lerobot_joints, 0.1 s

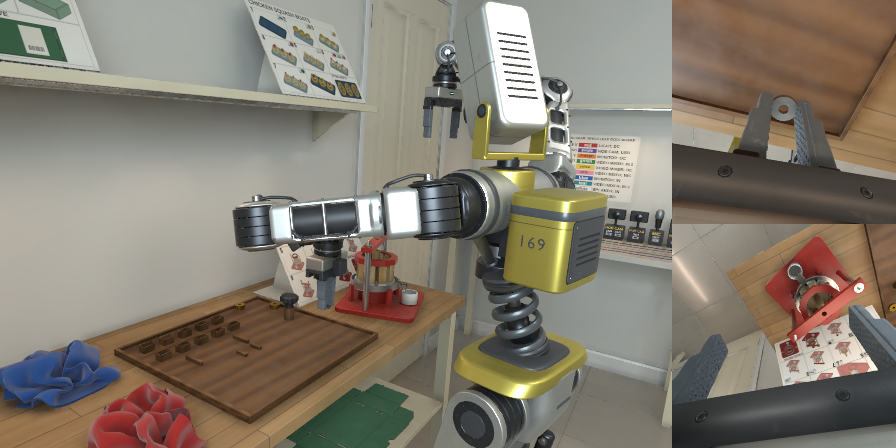R joints -22 143 53 83 -42 109 -144, 378 -244 517, 0 0 -100, 0 100 0, 110. L joints 78 45 -91 115 -102 85 87, 384 152 112, 0 0 -100, 28 -96 0, 21. Torso joints 461. Base. Camera -431 880 522, 72 -66 -20, -67 -74 4
{"right_j1.pos": -21.6, "right_j2.pos": 142.8, "right_j3.pos": 52.9, "right_j4.pos": 82.5, "right_j5.pos": -41.9, "right_j6.pos": 108.7, "right_j7.pos": -144.4, "right_grip.pos": 100, "left_j1.pos": 78.2, "left_j2.pos": 44.7, "left_j3.pos": -90.9, "left_j4.pos": 115.0, "left_j5.pos": -101.7, "left_j6.pos": 85.1, "left_j7.pos": 87.3, "left_grip.pos": 19, "t1.pos": 461.1, "forward.pos": 0.0, "left.pos": 0.0, "turn_left.pos": 0.0}

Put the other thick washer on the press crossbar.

{"right_j1.pos": -21.6, "right_j2.pos": 142.8, "right_j3.pos": 52.9, "right_j4.pos": 82.5, "right_j5.pos": -41.9, "right_j6.pos": 108.7, "right_j7.pos": -144.4, "right_grip.pos": 100, "left_j1.pos": 82.6, "left_j2.pos": 41.1, "left_j3.pos": -87.4, "left_j4.pos": 105.1, "left_j5.pos": -96.2, "left_j6.pos": 89.4, "left_j7.pos": 83.6, "left_grip.pos": 12, "t1.pos": 461.1, "forward.pos": 0.0, "left.pos": 0.0, "turn_left.pos": 0.0}
